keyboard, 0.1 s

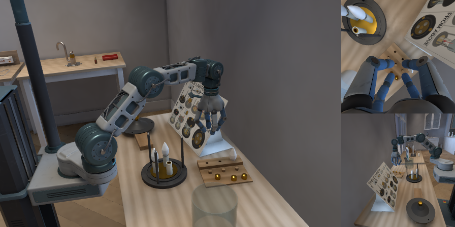R 141 589 1078, -1 100 0, 99 1 15, 34, tips 0 -27 157, 26 0 157, 0 26 157, -27 0 158. Base. Camera 785, -2 43 90, 100 5 0

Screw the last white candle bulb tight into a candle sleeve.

> d22 f7 w1 q9
